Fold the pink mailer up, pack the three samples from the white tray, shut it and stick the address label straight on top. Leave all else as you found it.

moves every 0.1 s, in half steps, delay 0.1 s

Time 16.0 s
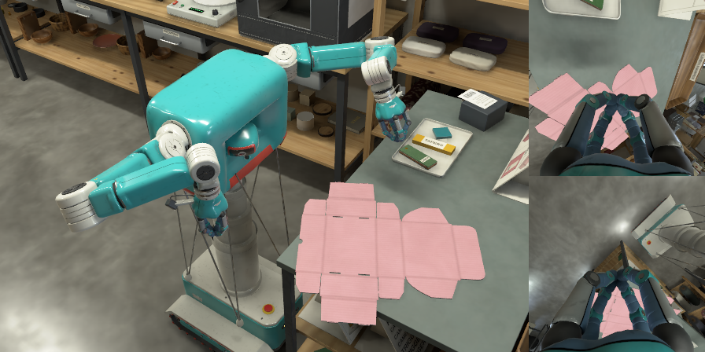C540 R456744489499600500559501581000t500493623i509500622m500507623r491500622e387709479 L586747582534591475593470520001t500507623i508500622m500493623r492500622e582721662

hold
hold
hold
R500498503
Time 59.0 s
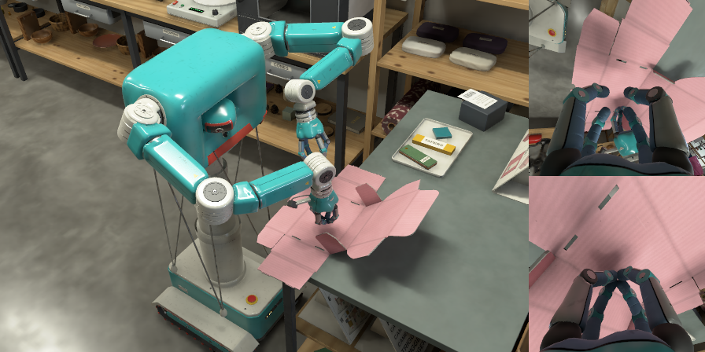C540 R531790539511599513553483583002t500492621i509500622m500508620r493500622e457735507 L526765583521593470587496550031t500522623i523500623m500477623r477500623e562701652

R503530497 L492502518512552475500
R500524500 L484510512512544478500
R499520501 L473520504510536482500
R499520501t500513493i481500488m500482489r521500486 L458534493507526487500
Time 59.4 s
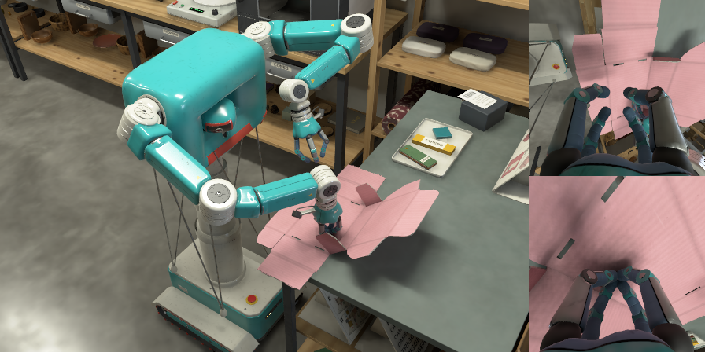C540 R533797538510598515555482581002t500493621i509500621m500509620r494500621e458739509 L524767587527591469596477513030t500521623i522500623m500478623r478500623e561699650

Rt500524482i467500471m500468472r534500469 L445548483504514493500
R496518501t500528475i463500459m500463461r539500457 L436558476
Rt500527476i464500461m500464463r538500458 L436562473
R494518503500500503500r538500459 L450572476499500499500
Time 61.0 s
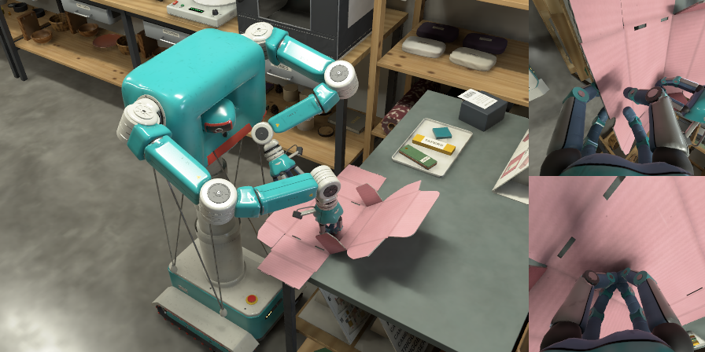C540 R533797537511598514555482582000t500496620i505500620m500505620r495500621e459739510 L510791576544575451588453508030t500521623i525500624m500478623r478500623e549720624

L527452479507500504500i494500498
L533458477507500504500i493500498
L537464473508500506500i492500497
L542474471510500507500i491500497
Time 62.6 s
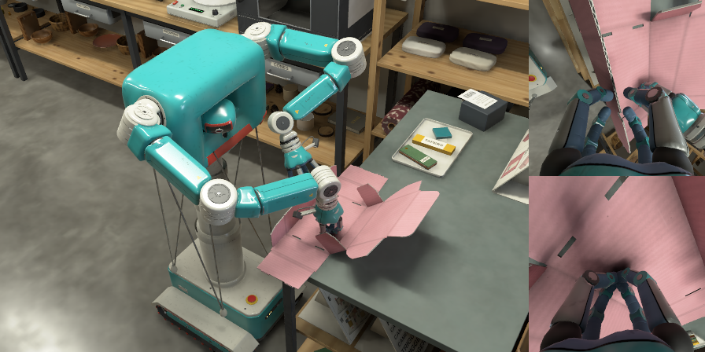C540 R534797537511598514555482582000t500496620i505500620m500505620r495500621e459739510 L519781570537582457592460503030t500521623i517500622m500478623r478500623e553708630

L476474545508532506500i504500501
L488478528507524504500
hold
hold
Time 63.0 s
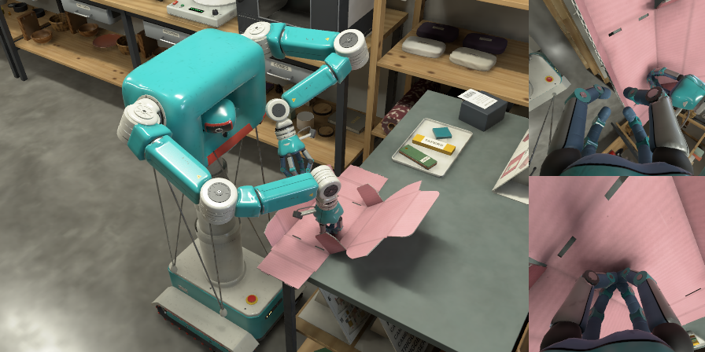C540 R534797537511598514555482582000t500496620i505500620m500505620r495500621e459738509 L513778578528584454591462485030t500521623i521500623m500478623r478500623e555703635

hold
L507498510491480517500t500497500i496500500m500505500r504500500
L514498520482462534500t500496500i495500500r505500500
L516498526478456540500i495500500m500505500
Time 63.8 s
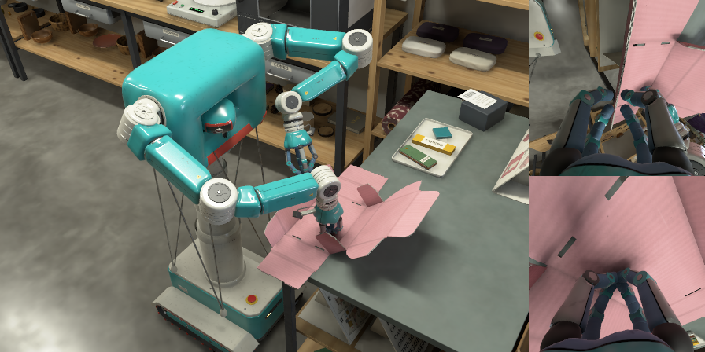C540 R534797537511598514555482582000t500496620i505500620m500505620r495500621e459738509 L517777584517584448596498527017t500516624i515500623m500485624r484500623e563713653

L515496524485456545500t500494500i495500500m500506500r505500500
L516496523488458545500t500495500i494500500m500506500r505500500
L516498523488458545500t500494500i494500500m500507500r506500500
L516498523490458548500t500494499i494500499m500506499r506500499
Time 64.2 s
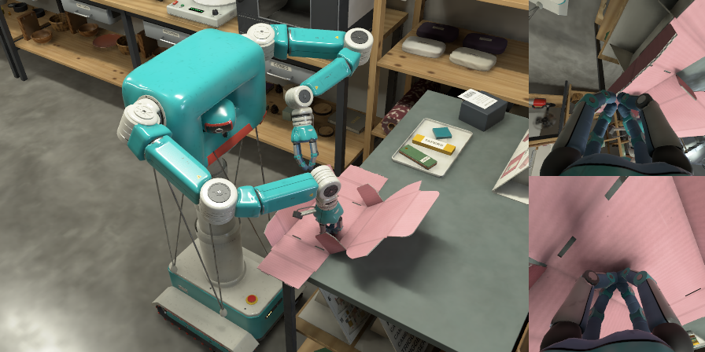C540 R534797537511598514555482582000t500496620i505500620m500505620r495500621e459738509 L520777589507582443577532555004t500509624i510500624m500492624r490500624e565720671

L516498523493460548500t500495499i494500499r506500499
L516498523493460548500t500495497i492500496m500509495r507500496
L514498523493458548500t500494497i491500495m500510495r508500496
L514496523493458548500i491500495r508500496
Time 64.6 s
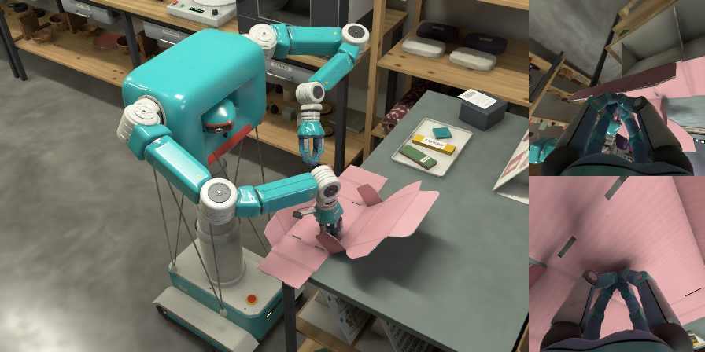C540 R534797537511598514555482582000t500496620i505500620m500505620r495500621e459738509 L523777594497579438541557571000t500507624i508500625m500493625r492500624e563723687

L516498523495458547500
L516498523496460548500
L515498524497462549500e482486550
L515498524499464551500
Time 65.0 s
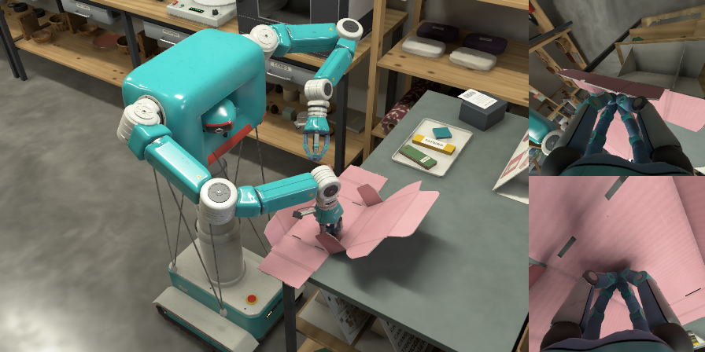C540 R534797537511598514555482582000t500496620i505500620m500505620r495500621e459738509 L526776599490573433494567574000t500506624i508500624m500494625r492500624e559724700

L515500524500464550500
L519512529502470542500t500495497i492500496m500508495
L525528537501478533500
L524546540498488518500
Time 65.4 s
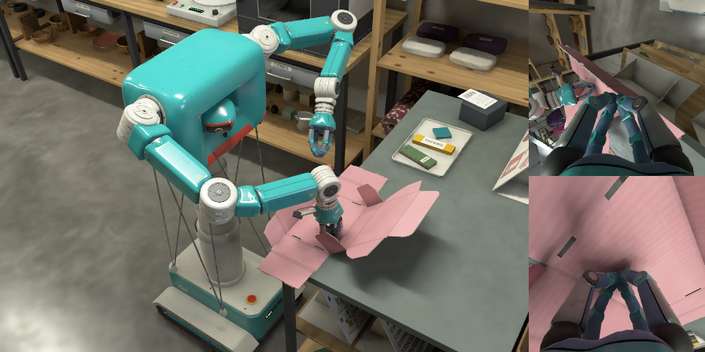C540 R534797537511598514555482582000t500496620i505500620m500505620r495500621e459738509 L530777605482568429452557567000t500506624i508500624m500494625r492500624e555721710

L520556536498496507500
L508550509494500503500m500508496r507500496
L495534477489502503500
L494516459
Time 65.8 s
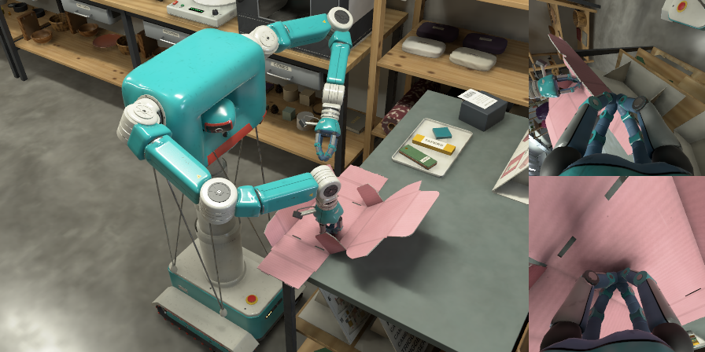C540 R534797537511598514555482582000t500496620i505500620m500505620r495500621e459738509 L534789610480564426444555562000t500506624i508500624m500494624r492500624e553725713

L504502455500500500500i493500496
L517490457507500499500t500496497
L526482461513500496500
L532476461519500493500
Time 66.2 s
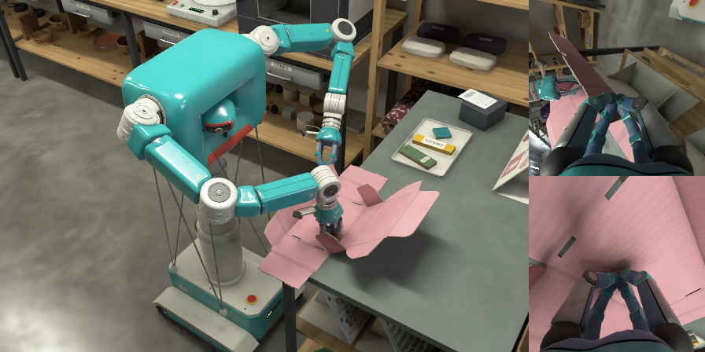C540 R534797537511598514555482582000t500496620i505500620m500505620r495500621e459738509 L535789602479564426444554562000t500506624i508500624m500494624r492500624e555729707

L531474460523500492500m500507496
L521474455527504491500
L508476451533508491500
L497482448537512487500r506500496
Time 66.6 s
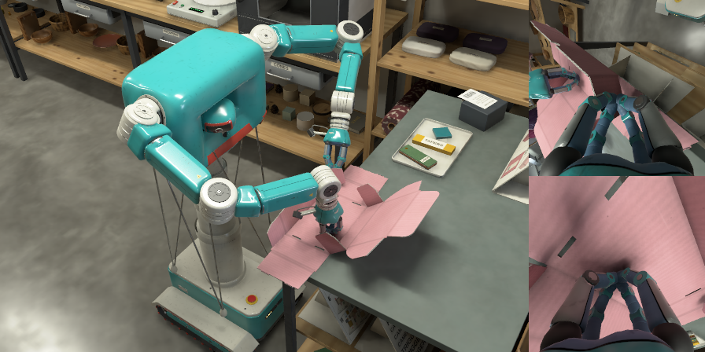C540 R534797537511598514555482582000t500496620i505500620m500505620r495500621e459738509 L541785593482576437447546571000t500507623i508500624m500494624r492500624e560725695

L490488449537518487500
L480494450533518488500i494500496
L470498454527518488500m500507496r506500497
L461506462524514488500e494486404
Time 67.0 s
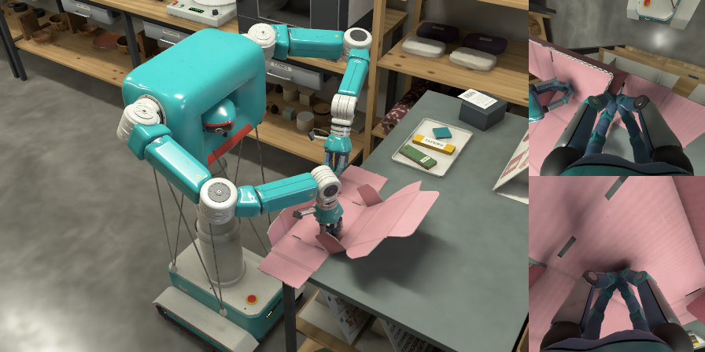C540 R534797537511598514555482582000t500496620i505500620m500505620r495500621e459738509 L538783581484592464462528588000t500506623i507500624m500494624r492500623e564721667

L458512468524512485500
L455518476524514485500
L459518486520516489500m500506496
L485504495507506496500t500496498i494500497
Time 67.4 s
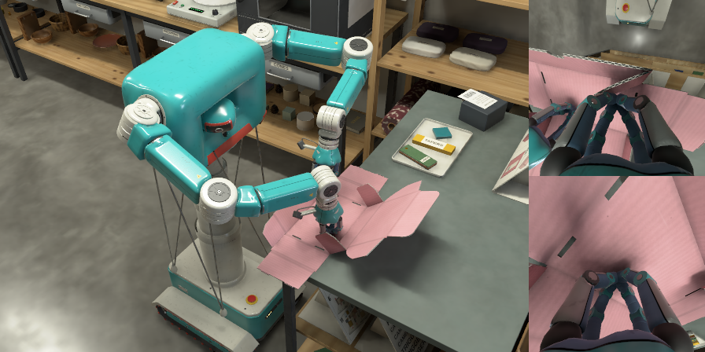C540 R534797537511598514555482582000t500496620i505500620m500505620r495500621e459738509 L530785576490598480472516595000t500506623i508500623m500494624r492500623e562720652

L511482503494496503500
L529462511486488508500
L532450514481488512500
L531438512478490512500
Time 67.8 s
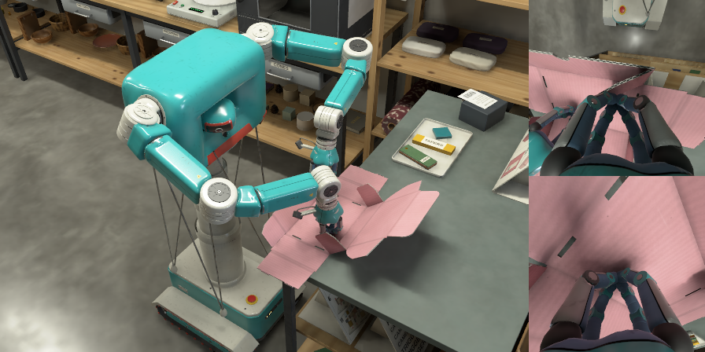C540 R534797537511598514555482582000t500496620i505500620m500505620r495500621e459738509 L532781577488597477470518594000t500506623i508500623m500494623r492500623e563718657

L525436512481492509500
L515458507489496505500
L506486503
Li495500497
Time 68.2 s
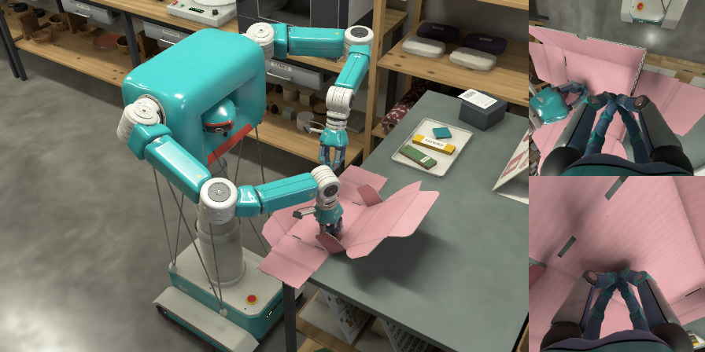C540 R534797537511598514555482582000t500496620i505500620m500505620r495500621e459738509 L536771579485593466465527590000t500506623i508500623m500494623r492500623e565715665

Lt500497498
hold
hold
L500498503499502499500m500506497
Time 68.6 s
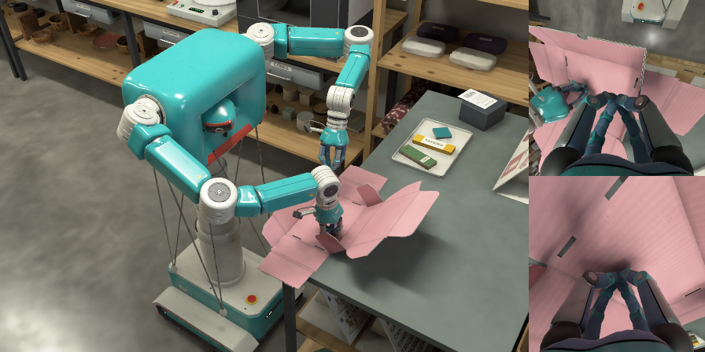C540 R534797537511598514555482582000t500496620i505500620m500505620r495500621e459738509 L536771579484593466465527590000t500507623i508500623m500494623r492500623e565715665

L502496517490522490500t500500499i498500498m500502498r502500498
L506496536484542480500t500510500i509500500m500490500r491500500
L507496545478552474500t500521500i521500500m500478500r480500500
L506496544478552471500t500522500i523500500m500476500r478500500
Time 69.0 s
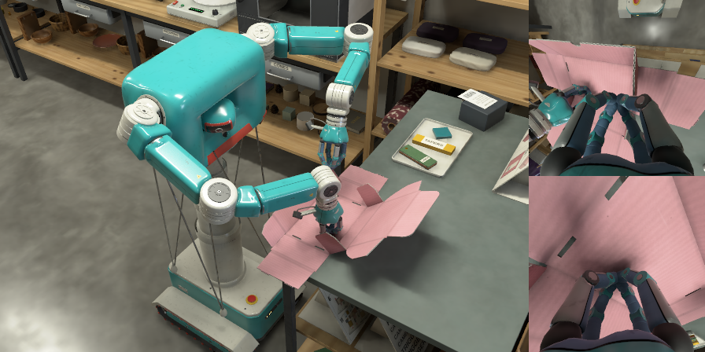C540 R534797537511598514555482582000t500496620i505500620m500505620r495500621e459738509 L537771582486592462482535592003t500509623i510500623m500492623r491500623e565715671

L507496543480552470500t500514500i517500500m500482500r484500500e494488561
L507496543481552468500i508500500m500491500r492500500e493484565
L506496544481550468500i502500500m500497500e489484563
L506498544482548467500
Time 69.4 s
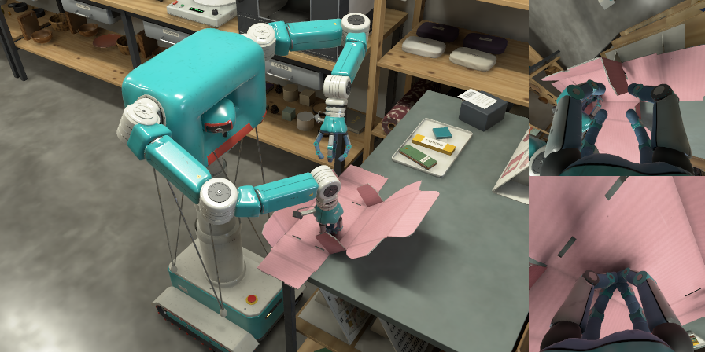C540 R534797537511598514555482582000t500496620i505500620m500505620r495500621e459738509 L538770593491587451532549581047t500530623i531500623m500470623r470500623e563712689

L509500544481548466500i499500500m500501500r501500500
L512504547481542468500t500499500
L520514553478532474500
L528528559476522481500
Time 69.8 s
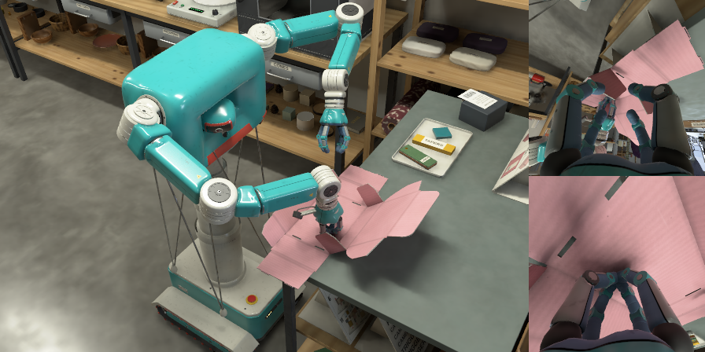C540 R534797537511598514555482582000t500496620i505500620m500505620r495500621e459738509 L540771601494582443564547560046t500530623i530500623m500470623r471500623e560710700

L538542563473510489500i499500500m500501500
L542548562472502496500
L533542546479500501500
L521530525487498501500
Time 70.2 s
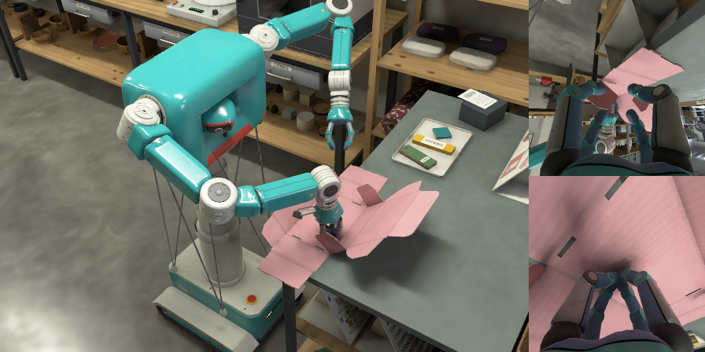C540 R534797537511598514555482582000t500496620i505500620m500505620r495500621e459738509 L548779614495570429574550544045t500529623i529500623m500471623r471500623e551709716

L515524513490498501500
L512524513493500501500
L514526509493500501500e502508493
Re500508503 L517542500e504540496
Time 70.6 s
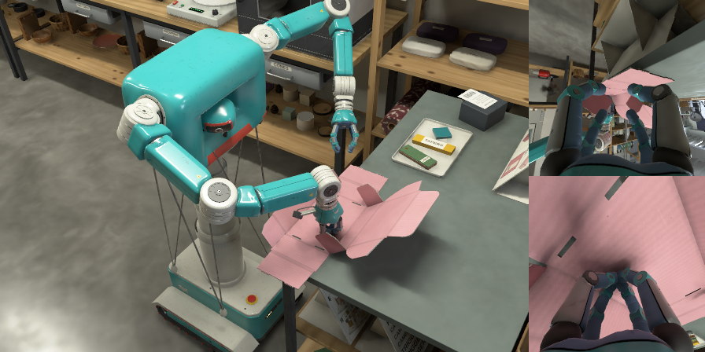C540 R534797537511598514555482582000t500496620i505500620m500505620r495500621e459738509 L552786619495563423574555540044t500529623i529500623m500471623r471500623e550710718

Re499508501 L516556490497500500500e503564494
L510552482e512552480
L501538475499500501500e528518460
L494520470e537482440
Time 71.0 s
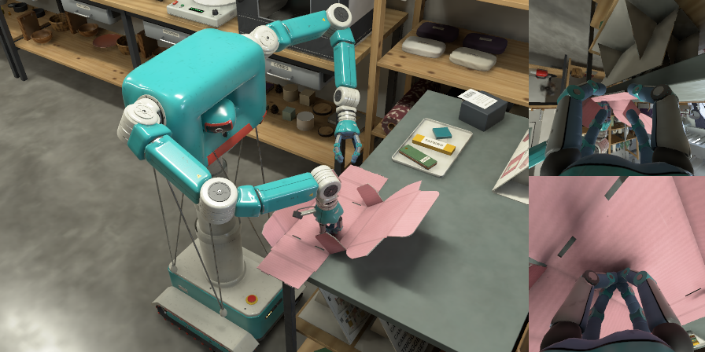C540 R534797537511598514555482582000t500496620i505500620m500505620r495500621e459738509 L555796617496562421573555540044t500529623i529500623m500471623r471500623e551719716

L491506476e536464436
L492500480501500499500e527470444
L489492477
L491486481
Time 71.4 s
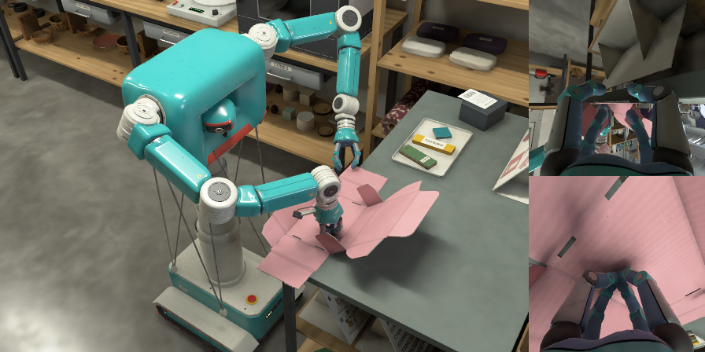C540 R534797537511598514555482582000t500496620i505500620m500505620r495500621e459738509 L553798611496561421573556539044t500529623i529500623m500471623r471500623e559713701

L493476490
L496466496501502499500
L499458496504504499500
L497450491507506499500
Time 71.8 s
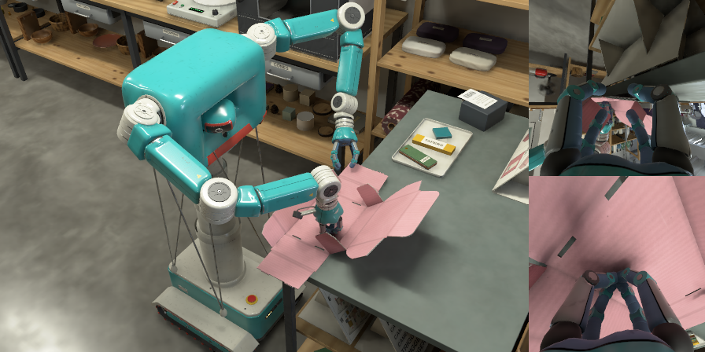C540 R534797537511598514555482582000t500496620i505500620m500505620r495500621e459738509 L551794609495562421573556539045t500529623i529500623m500471623r471500623e560708699

L492442486508508500500
L489436480510510499500
L484434471510514499500
L480434464509514497500t500499500
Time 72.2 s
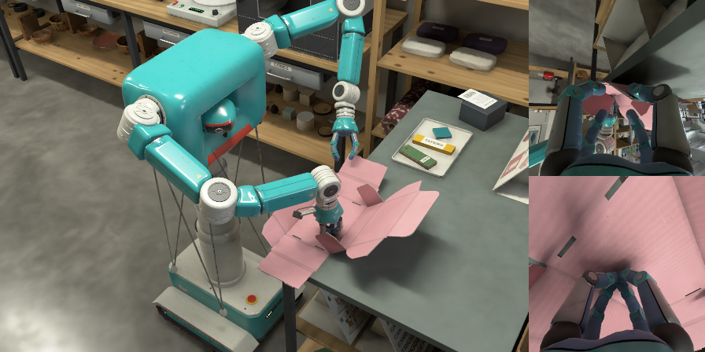C540 R534797537511598514555482582000t500496620i505500620m500505620r495500621e459738509 L550782606491566426576553538045t500530623i529500623m500471623r471500623e559694694

L473440460507514499500
L470446454507514499500t500498500
L467454451509512497500
L465460445509510497500
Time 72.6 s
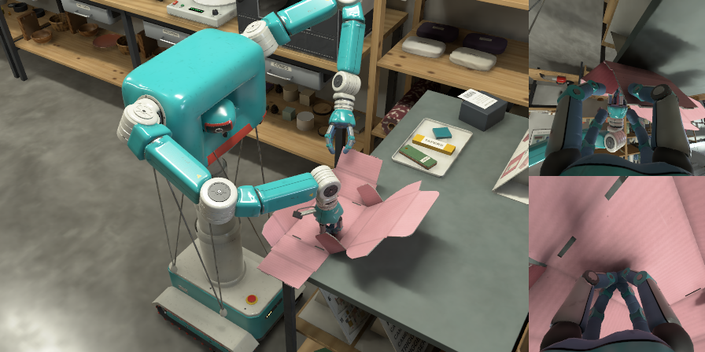C540 R534797537511598514555482582000t500496620i505500620m500505620r495500621e459738509 L544770597484570431580550533045t500529623i529500623m500471623r471500623e557680684

L462468440509508497500
L460480438510506496500
L458490438510504496500
L459498442511502497500
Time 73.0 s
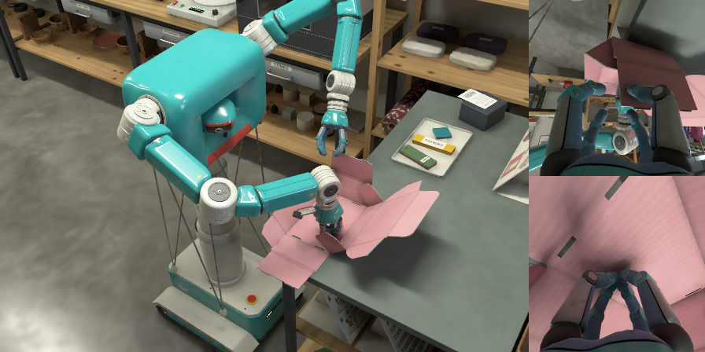C540 R534797537511598514555482582000t500496620i505500620m500505620r495500621e459738509 L534763583482576438584545531044t500528623i529500623m500471623r471500623e550666660

L470502454509502497500
L485504476504502499500
L510500513
L533498546
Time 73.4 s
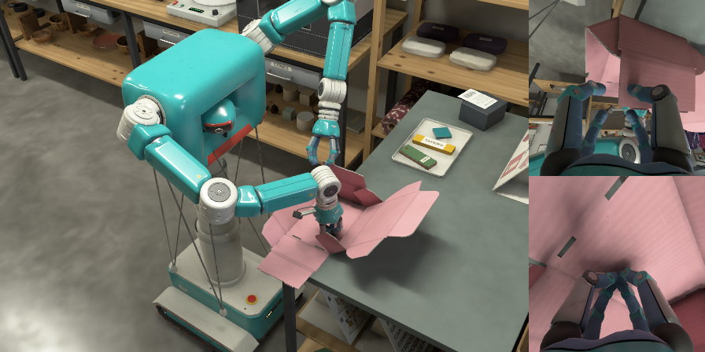C540 R534797537511598514555482582000t500496620i505500620m500505620r495500621e459738509 L529764576482580442584542533043t500528623i529500623m500471623r471500623e546664650

L548504570496500501500t500501500
L555512581491500503500
L555522581490500504500
L556524579
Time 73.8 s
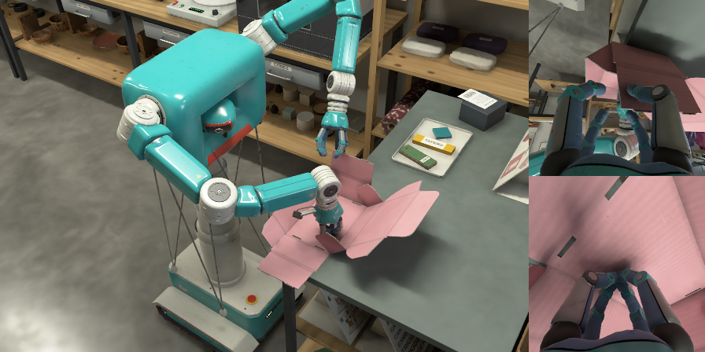C540 R534797537511598514555482582000t500496620i505500620m500505620r495500621e459738509 L540766591481577439584545531044t500529623i529500623m500471623r471500623e556674677

L559506579503500500500
L552488566509500497500
L530486538e489512552
Le498508516
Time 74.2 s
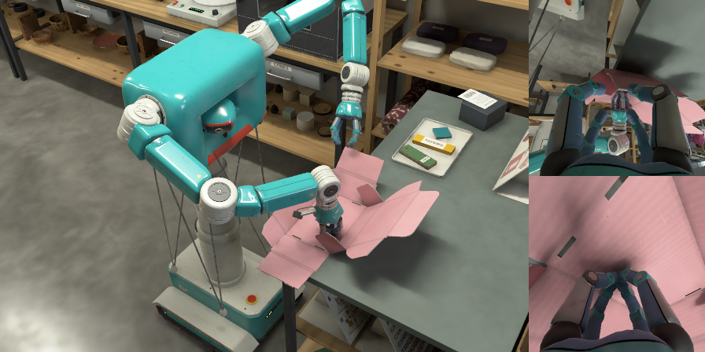C540 R534797537511598514555482582000t500496620i505500620m500505620r495500621e459738509 L551767607482578440584544532044t500529623i529500623m500471623r471500623e555682696

hold
hold
hold
R490476501 L510480479518484510500e502480468
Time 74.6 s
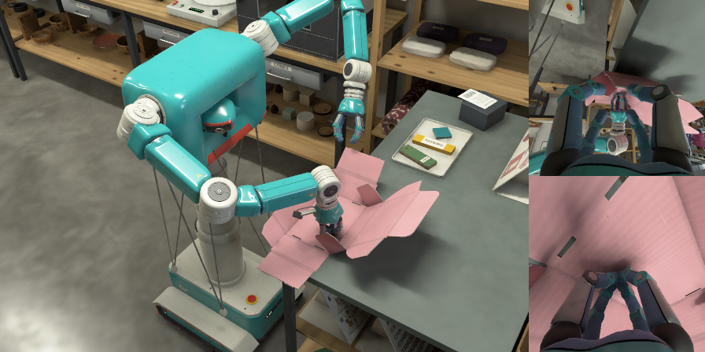C540 R534797537511598514555482582000t500496620i505500620m500505620r495500621e459738509 L551766607482578441584544532044t500529623i529500623m500471623r471500623e555682697

R484436501501504501500 L518462458536466521500e504462432
R477406497503516497500r539500457 L515454447543458522500e503460417
R459406498506526497500m500463460 L510458446543456519500
R446414496507532496500i462500459r539500456 L501472441541454514500
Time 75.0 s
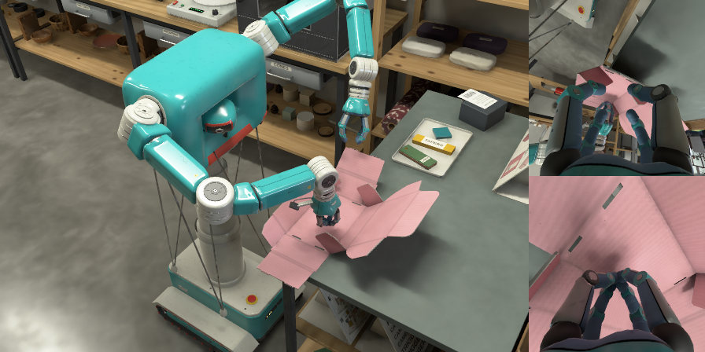C540 R531786537512598515559481578000t500495620i505500621m500505620r495500622e456733505 L554761600482587455570544557044t500529623i529500623m500471623r471500623e556676685

R438426490511536495500 L492488428538454508500e489474381
R430446484517538492500 L479508417535454499500e479484365
R421464481520540489500 L470520410534454495500e470496358
R410482478524540488500t500523481i467500467m500467468r535500465 L464528410530454491500e462512359
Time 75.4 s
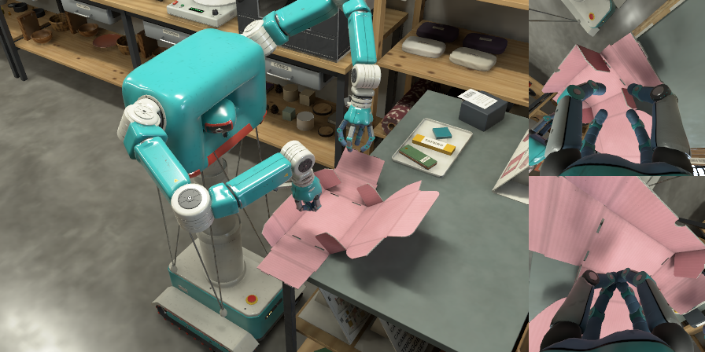C540 R516770535522595520578470555000t500495620i505500621m500505620r495500622e437730491 L553759583488597479539524589044t500529623i529500623m500471623r471500623e551670651

R402494475529542487500t500518487i473500477m500473478r529500476 L462538414526458489500e454524367
R402500475531542487500t500512492i480500485m500481486r521500484 L468554428519468491500e455536386
R404504475534540487500t500506496i489500493m500489493r513500492e345522488 L473566443511478495500e465550409
R413516481534536490500t500499500i499500499m500499499r503500498 L477580458506488497500e478562430
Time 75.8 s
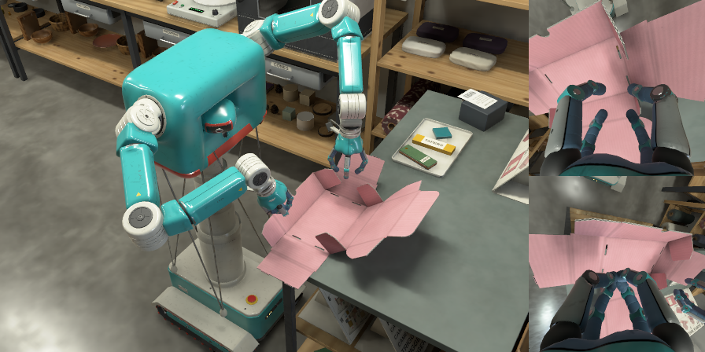C540 R496768529540586530586453520000t500494621i506500622m500505621r494500622e405735484 L546770565497600496513505599044t500529623i529500623m500471623r471500623e542678626

R423534485534532492500i499500500m500500499r502500499 L480586470e487568446
R434554491531528492500i499500499m500499499 L485580478e494562464
R445570497528526492500t500501499 L489568486e502560479
R452582502527524494500i497500498 L492552491e506552489
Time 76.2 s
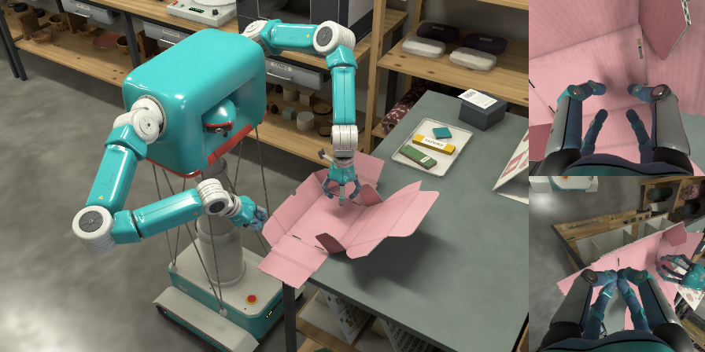C540 R481775526552576538584447490002t500492622i508500623m500508621r493500623e384737487 L542786559498600498509502600044t500529623i529500623m500471623r471500623e540689618

R459582503526522495500 L496540496e504540493
R473550504517512498500 L499532499e499526493
R490516501 L499528501
R499500501500500500500 L499516501
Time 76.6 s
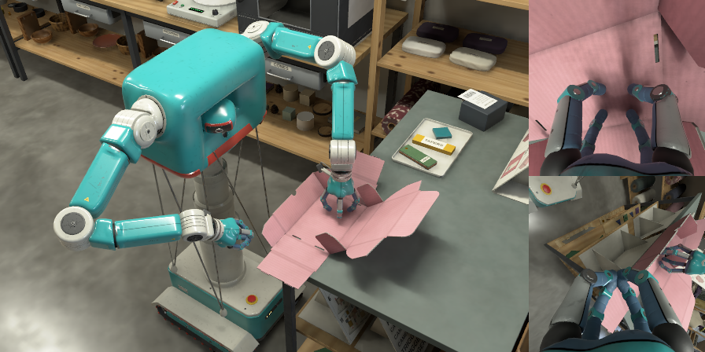C540 R473791526561567542579447469002t500492621i508500622m500508621r493500623e370742494 L541796558498600497509503600044t500529623i529500623m500471623r471500623e541698616

hold
Rr504500498 Lt500498500i496500499m500504499r503500499
Lt500494498i491500497m500510497r509500497
Ri496500499 L499512501499500501500t500491497i486500495m500515495r514500495
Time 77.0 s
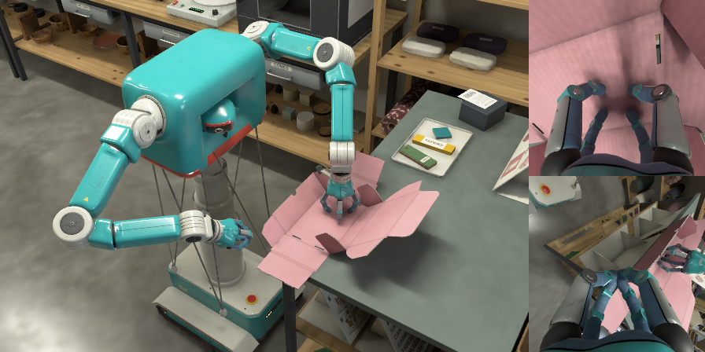C540 R473791526561567542579447469002t500492621i508500622m500508621r493500623e370742494 L541797558499600498509502600042t500528622i528500622m500473623r472500622e540699616

Lt500491498i488500496r512500496
R501498499t500502499 L499508499t500504503i507500503m500492503r493500503
Lt500507504m500488504
R501498499m500497499 Lt500509504
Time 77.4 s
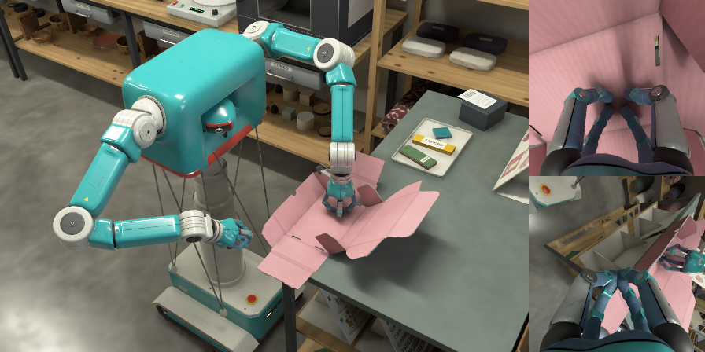C540 R473791526561567542579447469002t500492621i508500623m500508621r493500623e370742494 L541797558498600498509502600026t500522620i518500619m500483620r482500619e540699616

Lt500509504i507500502m500493502r493500502
Lt500509503m500495501
Lt500510503i506500501m500496501r494500502
Lt500510503i505500501
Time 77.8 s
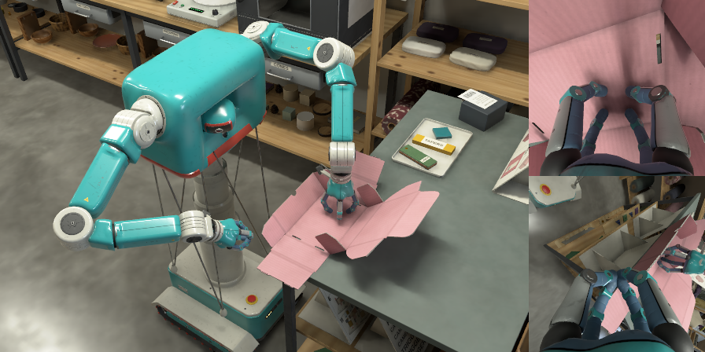C540 R473791526561567542579447469002t500492621i508500623m500508622r493500623e370743494 L541797557498600497509503600039t500525622i526500623m500472623r474500622e540699616

Rt500503500 Lt500511503i505500501r494500501
Lt500511503m500497500
Lt500512503i504500501r494500501
R503498503501500499500 Lt500512503m500498500
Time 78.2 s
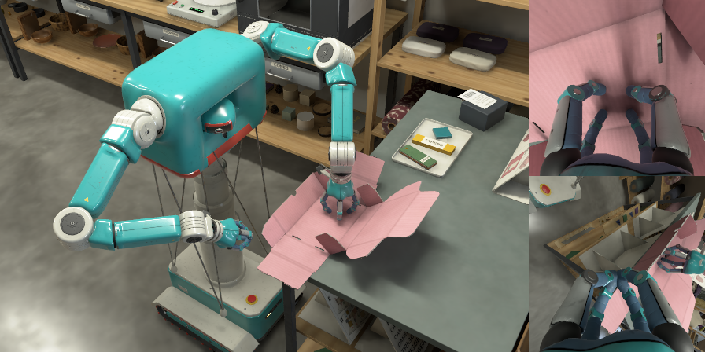C540 R473791526561567542579447469001t500493622i508500623m500508622r493500623e370743494 L541797557498600497509503600043t500526622i529500623m500470623r471500623e540699616

R519506515503500494500i496500498 Lt500513503m500501500r496500502
R538512528507500490500 Lm500502500
R545506527 Lt500513503
R546496517r505500498 Li502500501m500502500
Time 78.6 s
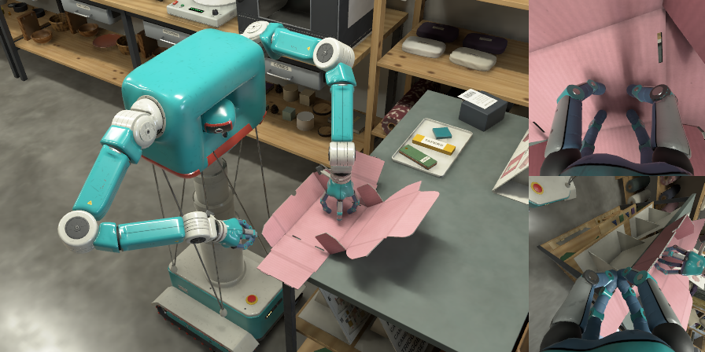C540 R478793530564563545577445467001t500493622i508500623m500508622r492500623e375750495 L541796557499600497509503600045t500528623i530500623m500470623r471500623e540699616

R545486501496500504500 Li501500501m500501500
R545480493491500511500 Lr498500501
R547474488488500517500 Lt500506502i499500501
R548474490487498521500r505500497 Lt500505502i499500500r501500500
